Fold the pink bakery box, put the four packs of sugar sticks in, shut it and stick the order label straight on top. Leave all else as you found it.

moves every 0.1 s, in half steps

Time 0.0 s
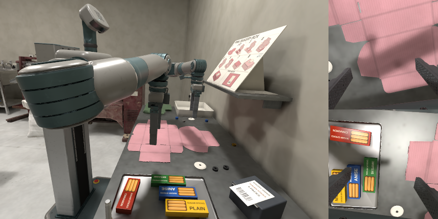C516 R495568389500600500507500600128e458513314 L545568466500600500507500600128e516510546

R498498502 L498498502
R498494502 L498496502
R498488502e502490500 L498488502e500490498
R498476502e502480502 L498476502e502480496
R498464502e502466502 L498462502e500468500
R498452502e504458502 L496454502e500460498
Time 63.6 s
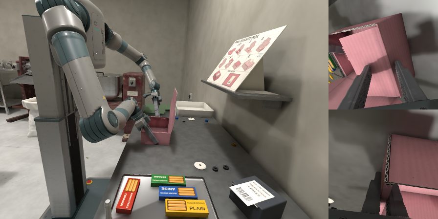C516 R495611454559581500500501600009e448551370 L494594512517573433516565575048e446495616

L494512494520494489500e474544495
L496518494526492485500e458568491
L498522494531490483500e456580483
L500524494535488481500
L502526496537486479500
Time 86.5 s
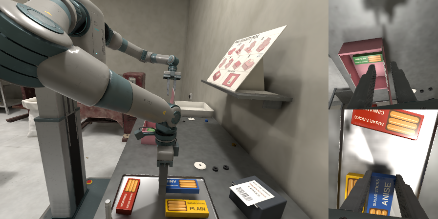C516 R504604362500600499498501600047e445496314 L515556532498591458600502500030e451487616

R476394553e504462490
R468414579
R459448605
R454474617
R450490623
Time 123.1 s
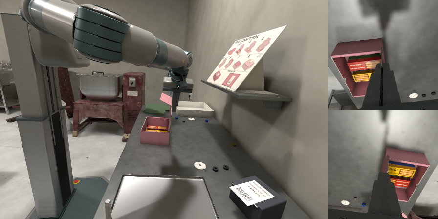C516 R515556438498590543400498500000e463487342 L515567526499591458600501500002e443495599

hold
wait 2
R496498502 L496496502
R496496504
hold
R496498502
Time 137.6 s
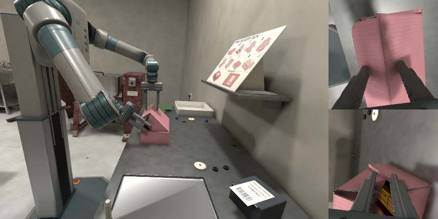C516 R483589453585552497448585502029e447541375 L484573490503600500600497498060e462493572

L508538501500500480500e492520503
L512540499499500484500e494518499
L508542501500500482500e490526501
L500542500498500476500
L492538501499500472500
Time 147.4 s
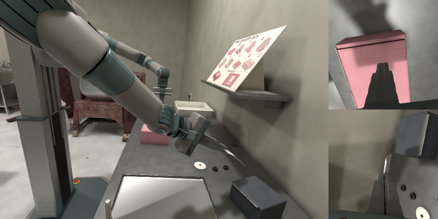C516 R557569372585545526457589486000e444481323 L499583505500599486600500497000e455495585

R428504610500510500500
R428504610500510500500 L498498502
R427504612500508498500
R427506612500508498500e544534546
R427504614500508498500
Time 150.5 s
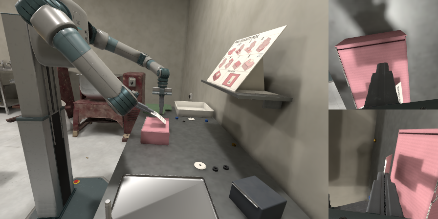C516 R487575482591541497459591500000e458539406 L499583506500599486600500497000e455495585

hold
R498518496502500496500e483516490 L502502480504500500500
R499536492503500494500e464532481 L506504460506498501500
R495544491e450542477 L510508441510498501500
R493538493e448540481 L512510433512500499500
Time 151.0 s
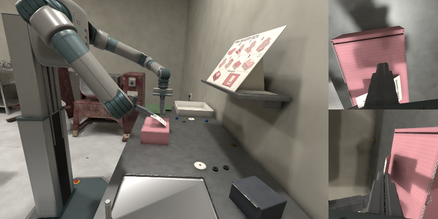C516 R487579481592539498461592501000e452544404 L500584502500599488600500497000e458496578

R484536497e445540485 L513512427514500499500
R480538498e443540487 L513512429514500499500
R478538500e443538489 L512518433512500499500
R482534500e447534491 L509526443508500499500
R488526501e457526492 L506532458506500499500
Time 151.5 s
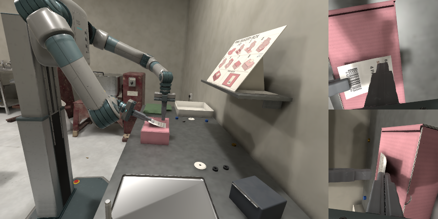C516 R483589481592539498461592501000e439553401 L503588485499600498600501498000e466498559

R492518499e469518493 L502532476
R496510500e482508496 L501530488
L500528496
L498518500
hold
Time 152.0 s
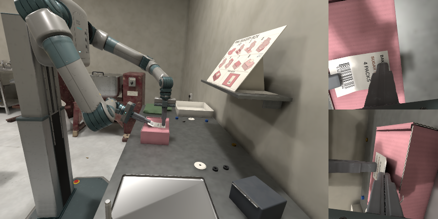C516 R483591481592538498462592501000e435555400 L504595481500600500600500498000e466502553

hold
R498498500500500500510
R498498500500500500509
R498496500
hold
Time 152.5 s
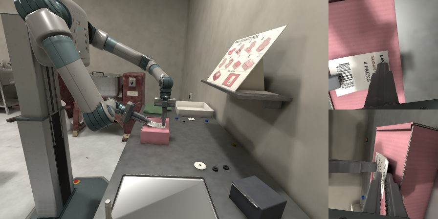C516 R483591481592538498462592501008e435555400 L504595481500600500600500498000e466502553

hold
hold
R496498500
R482490500e480512498
R464480501e458522498
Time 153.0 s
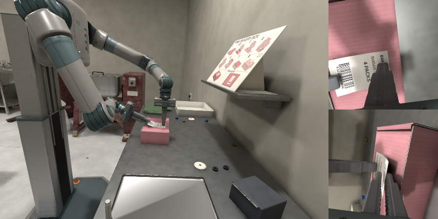C516 R482591481592538498462592501008e434556400 L504595481500600500600500498000e466502553

R446474501e432532496
R436480502e414536498
R437512506501500506500e411534502
R449546509501500512500
R477562508501500514500
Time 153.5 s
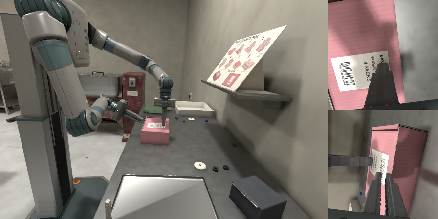C516 R469591482591542498458591501008e417563399 L504595481500600500600500498000e466502553

R504560504499500510500 L496504502
R514538501499500506500 L486504501
L472506501
L454506502
L438506502
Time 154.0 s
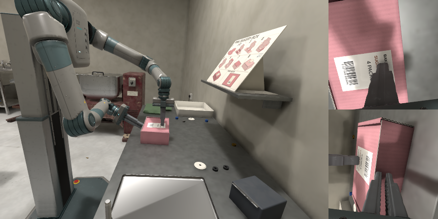C516 R470599483589546498454589501008e415563400 L501595481501600500600499498000e465502555

L429506504e490508523
L427506503e490508523
L426506501e488512521
L428506501e488512519
L432506502
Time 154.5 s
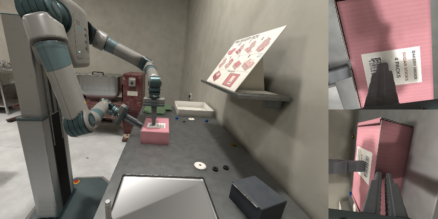C516 R470599483588547498453588501008e415564400 L487595482502600500600498498000e463504560

L442506501
L460504500
L476504500
L488504501
R498498500 L494498499
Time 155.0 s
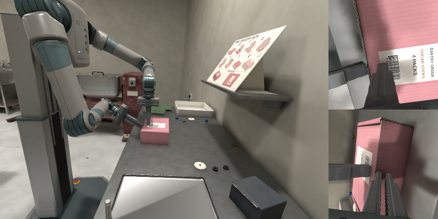C516 R470599483588547498453588501008e415563400 L479595482502600500600498498000e462505562

R478496500 L502472500
R458492500 L508444501
R460492500 L512444499
R478494500
hold
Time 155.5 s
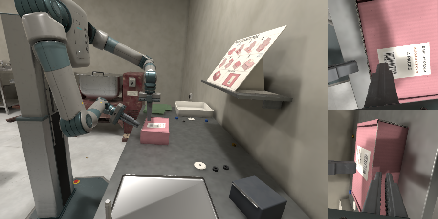C516 R464598483588547498453588501008e412564400 L481588482500600500600500498000e463501563

hold
hold
hold
hold
L496496498
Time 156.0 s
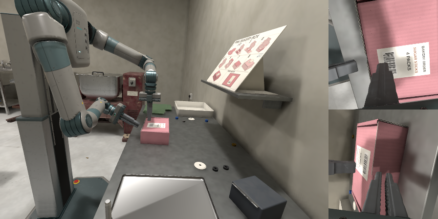C516 R464598483588547498453588501008e412564400 L481588482500600500600500498000e464501563

hold
hold
hold
R495468491500500502532 L498470520498500500540
R492438479501500506500e478504480 L498444546
R493426449501500514500e454506454 L499438580496500500500
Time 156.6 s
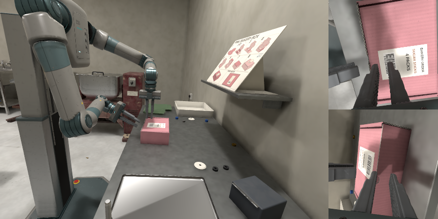C516 R464593481588548498452588501040e411565399 L481583485500600499600500498033e463498567

R497436419500500520500e454500431 L496450604494500499500
R503444398500502524500e459494420 L497464618492500501500
R510448392500502524500e479486418 L501468621490500501500
R518452391500502526500 L501470621492500501500
R526452394499500528500 L501470621492500501500
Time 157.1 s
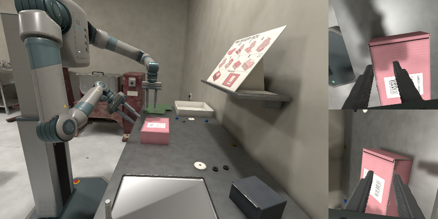C516 R465581460577564498436577502040e404563381 L481574511500600493600500497040e451489593

R534454397501500530500 L501470623492500501500e420460601
R539458403501500530500 L501470619492500501500e419458593
R536464415500500526500 L500472604492500499500
R528470432500502520500 L498478582
R514482459499502512500 L500486548
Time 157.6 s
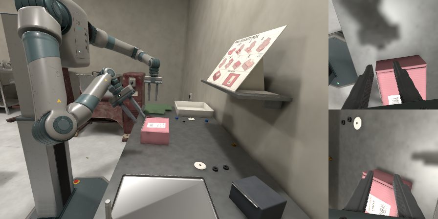C516 R473572440561580499421561502040e414555366 L481568536500599486600500498040e433482613

R506492482 L498492520
R501498494 L498496504500500500500
hold
L498498498
hold
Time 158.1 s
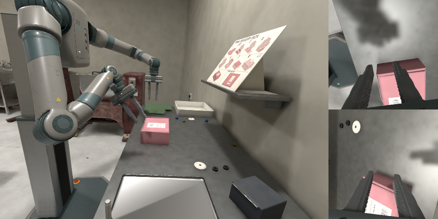C516 R474571438559581498419559502040e415554365 L481567539500599486600500498040e431481614

hold
hold
hold
hold
hold
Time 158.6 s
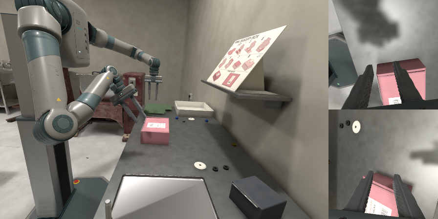C516 R474571438559581498419559502040e415554365 L481567539500599486600500498040e431481614

done
